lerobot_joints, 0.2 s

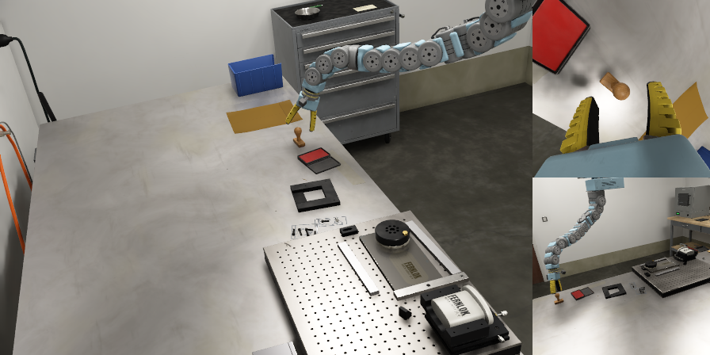R joints -14 22 -12 6 3 -23 66, 716 452 36, 14 35 -92, 52 77 38, 76. Torso joints 426. Base. Camera -1242 1345 1126, 80 -30 -52, -41 -90 -12
{"j1.pos": -13.8, "j2.pos": 21.6, "j3.pos": -11.9, "j4.pos": 5.6, "j5.pos": 2.6, "j6.pos": -23.5, "j7.pos": 66.5, "grip.pos": 83, "t1.pos": 426.0, "forward.pos": 0.0, "left.pos": 0.0, "turn_left.pos": 0.0}

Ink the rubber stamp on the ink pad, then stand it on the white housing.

{"j1.pos": -20.9, "j2.pos": 23.2, "j3.pos": -7.3, "j4.pos": 2.6, "j5.pos": 8.3, "j6.pos": -20.5, "j7.pos": 63.9, "grip.pos": 82, "t1.pos": 426.1, "forward.pos": 0.0, "left.pos": -0.2, "turn_left.pos": 0.0}
